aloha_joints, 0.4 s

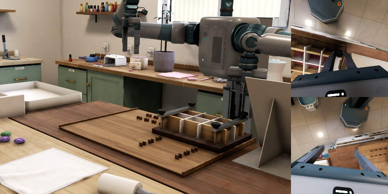R joints 91 45 -60 123 -72 115 -98, 468 -231 274, 0 0 -100, 0 100 0, 128. L joints 125 97 -120 134 -90 95 -100, 346 488 105, 0 0 -100, -66 75 0, 36. Torso joints 705. Base. Camera 1249 1432 425, -46 -87 -21, -89 46 3
[2.173, 1.695, -2.102, 2.339, -1.576, 1.665, -1.753, 0.28, 1.586, 0.794, -1.045, 2.144, -1.250, 2.008, -1.717, 1.00, 0.705, 0.000, 0.000, 0.000]

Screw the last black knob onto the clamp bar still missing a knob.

[2.174, 1.694, -2.103, 2.338, -1.575, 1.666, -0.653, 0.28, 1.586, 0.794, -1.045, 2.144, -1.250, 2.008, -1.717, 1.00, 0.705, 0.000, 0.000, 0.000]
